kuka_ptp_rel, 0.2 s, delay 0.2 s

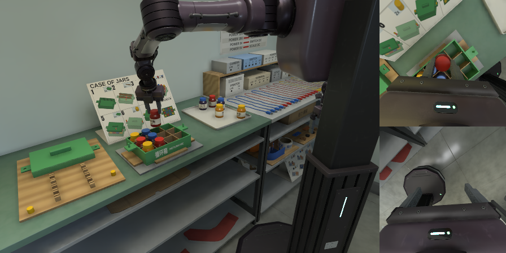R joints -32 -3 6 117 -8 -85 0, 285 -244 805, 0 0 -100, 0 -100 0, 110. L joints 82 112 -104 102 -50 7 -114, 329 563 965, 33 -9 -94, -26 -97 0, 37. Torso joints 830. Base. Camera -658 542 1349, 89 -12 -43, -15 -99 -4

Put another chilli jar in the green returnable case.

R: PTP_REL {A1 0.00, A2 0.03, A3 -0.05, A4 0.09, A5 0.02, A6 -0.10, A7 0.04}
L: PTP_REL {A1 0.41, A2 -0.75, A3 -2.11, A4 -0.63, A5 1.68, A6 -0.31, A7 -0.09}
L: GRIP(26.9)
